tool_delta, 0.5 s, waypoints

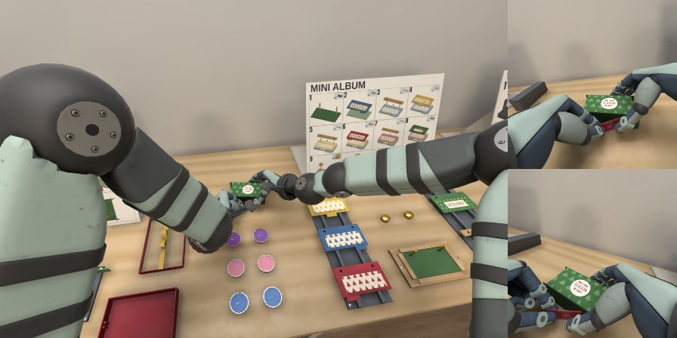R -1 497 386, -63 78 -3, -5 -1 100, 68, tips 13 -1 104, 18 79 105, 4 80 105, -10 80 102. L -36 499 342, 54 76 36, 53 2 -85, 0, tips 13 -33 105, 14 -42 105, 6 -37 58, -8 -35 51. Base. Head 0 46. Camera 525, 0 72 69, 100 0 0

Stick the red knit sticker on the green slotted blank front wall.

R499501502500500500489t500507500i500493500m500492500r500493500 L500499500t502495498i501504499m500500501r500500500 B500500500
